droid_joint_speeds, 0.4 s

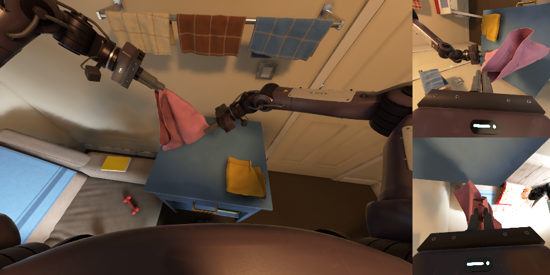R joints 98 38 -118 90 -20 41 62, 526 -10 241, -11 80 -59, -99 -16 -2, 9. L joints 105 56 -81 93 -72 43 137, 521 138 452, 3 -73 -68, 12 68 -73, 2. Torso joints 801. Base. Camera 131 -1 704, 60 -1 -80, -2 -100 0

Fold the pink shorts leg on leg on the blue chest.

[0.45, 0.13, -0.15, 0.24, -0.31, -0.20, 0.11, 0.96, -0.02, -0.06, -0.07, -0.18, 0.03, 0.01, -0.22, 0.96, -0.001, 0.000, 0.000, 0.000]
